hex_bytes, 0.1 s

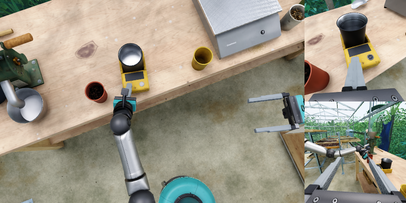R 306 686 86, -99 7 -11, -10 11 99, 80. L -98 927 235, 5 67 74, 100 0 -6, 0. Camera 1005, 0 98 18, 100 0 0

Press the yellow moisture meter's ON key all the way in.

8008008008008008000008007FE815800800800FE5
